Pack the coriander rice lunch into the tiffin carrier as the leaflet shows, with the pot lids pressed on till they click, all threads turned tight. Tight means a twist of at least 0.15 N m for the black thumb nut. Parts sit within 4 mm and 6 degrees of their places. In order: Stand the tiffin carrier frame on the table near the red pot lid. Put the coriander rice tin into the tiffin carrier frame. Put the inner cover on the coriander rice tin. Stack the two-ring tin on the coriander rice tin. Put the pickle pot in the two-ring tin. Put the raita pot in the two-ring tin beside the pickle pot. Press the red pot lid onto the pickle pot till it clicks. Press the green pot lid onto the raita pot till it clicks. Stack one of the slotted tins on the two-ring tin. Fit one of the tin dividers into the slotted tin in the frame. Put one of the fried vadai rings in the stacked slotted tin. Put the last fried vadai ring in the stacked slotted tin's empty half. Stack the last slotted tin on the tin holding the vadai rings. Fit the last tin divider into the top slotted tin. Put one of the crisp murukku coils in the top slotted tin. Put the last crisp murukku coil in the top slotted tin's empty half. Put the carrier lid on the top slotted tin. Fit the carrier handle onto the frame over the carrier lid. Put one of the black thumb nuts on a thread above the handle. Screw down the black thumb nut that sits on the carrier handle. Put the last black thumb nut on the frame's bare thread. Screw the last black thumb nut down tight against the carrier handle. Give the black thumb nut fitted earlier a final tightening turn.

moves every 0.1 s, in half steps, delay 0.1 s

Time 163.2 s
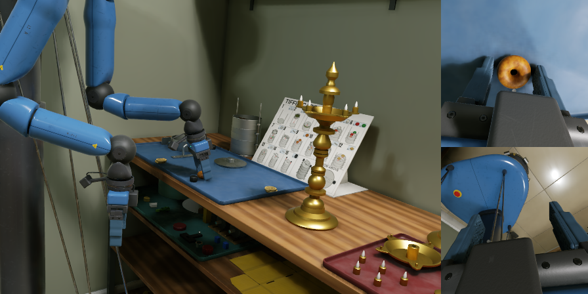C514 R443634510500600500511500401094e370545502 L496618604527596511536500407057e402557615

hold
L500498500500500500497
hold
L500500500500500500497
hold
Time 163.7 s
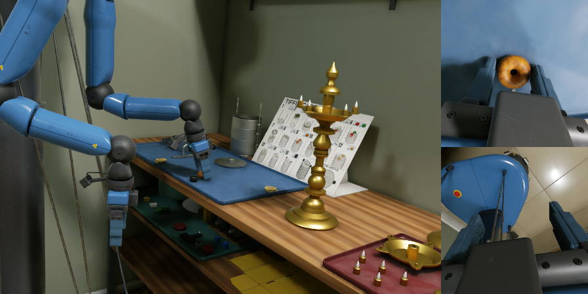C514 R443634510500600500511500401094e370545502 L496618604527596511536500407048e402557615

L500500500500500500497
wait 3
L500498500500500500497
L500498500500500500496
L500500500500500500508
hold
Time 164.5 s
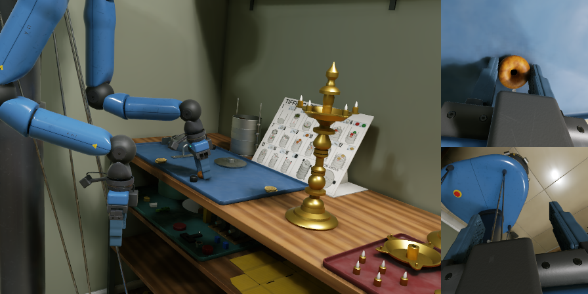C514 R443634510500600500511500401094e370545502 L496618604527596511536500407045e402557615

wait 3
L499484503
L501468504
L504464509500498500500
L508466519
L516458538500498500500
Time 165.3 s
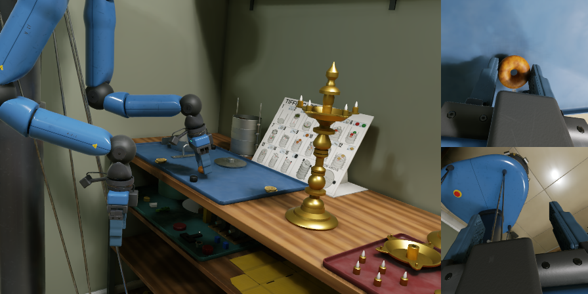C514 R443634510500600500511500401094e370545502 L496612606528596511537500407045e402557615

L523450557500496500500
L529446572500494500500
L533448582500494500500
L533454586500494500500
L534456588502492499500
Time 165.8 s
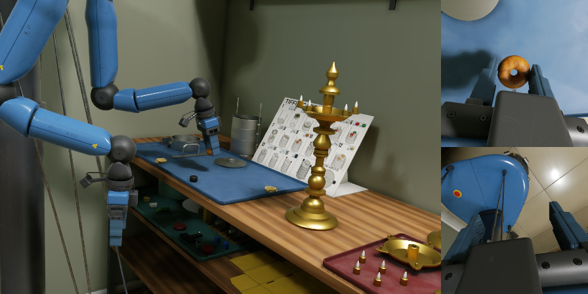C514 R443634510500600500511500401094e370545502 L504598624527596511540499409045e410557615

L534456588502492499500
L534458588503494501500
L537460588503494501500
L537462588500492500500
L535462589500492500500
